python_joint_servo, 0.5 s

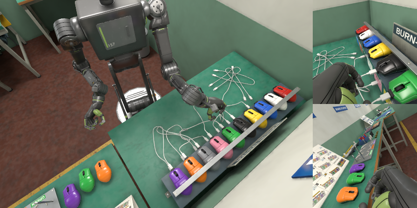R joints -25 12 -14 128 -55 -55 141, 408 -260 105, 92 16 -35, 17 -99 -1, 10, tips 17 29 107, 18 65 108, 6 43 74, -10 40 66, -22 39 59. L joints 39 -1 -3 82 -45 -102 100, 592 326 148, 45 14 -88, 26 -97 -2, 15, tips 17 -26 106, 17 -69 108, 6 -44 74, -10 -40 66, -21 -39 60. Torso joints 457. Base. Camera 790 -31 855, -47 13 -87, 35 94 -5
right.servo_j([-0.429, 0.213, -0.243, 2.234, -0.964, -0.953, 2.454])
right.gripper.move(0.010)
right.move_thumb(0.017, 0.029, 0.107)
right.move_index(0.018, 0.065, 0.108)
right.move_middle(0.006, 0.043, 0.074)
right.move_ring(-0.010, 0.040, 0.066)
right.move_little(-0.022, 0.039, 0.059)
left.servo_j([0.679, -0.024, -0.046, 1.424, -0.785, -1.780, 1.746])
left.gripper.move(0.015)
left.move_thumb(0.017, -0.026, 0.106)
left.move_index(0.017, -0.069, 0.108)
left.move_middle(0.006, -0.044, 0.074)
left.move_ring(-0.010, -0.040, 0.066)
left.move_little(-0.021, -0.039, 0.060)
torso.move(0.457)
base.move(0.000, 0.000, 0.000)

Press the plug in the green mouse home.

right.move_thumb(0.017, 0.029, 0.106)
right.move_index(0.018, 0.064, 0.108)
right.move_little(-0.021, 0.039, 0.059)
left.servo_j([0.668, -0.024, -0.033, 1.304, -0.778, -1.660, 1.842])
left.gripper.move(0.011)
left.move_thumb(0.017, -0.028, 0.106)
left.move_index(0.018, -0.064, 0.108)
left.move_middle(0.007, -0.044, 0.074)
left.move_ring(-0.010, -0.040, 0.067)
